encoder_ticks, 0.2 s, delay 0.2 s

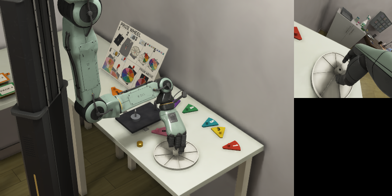R joints -53 -4 95 -36 -100 102, 380 195 53, 0 0 -100, 62 -79 0, 35, tips 19 19 148, 20 93 150, 8 52 90, -13 49 80. Torso joints 811. Base. Camera 735 -1331 1367, -25 79 -56, 95 30 0
1443,2001,3126,1639,916,3207,35,19,19,148,20,93,150,8,52,90,-13,49,80,811,0,0,2048

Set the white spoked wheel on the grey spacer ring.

1445,2002,3086,1642,948,3229,25,19,24,148,20,86,150,8,52,90,-13,49,80,811,0,0,2048
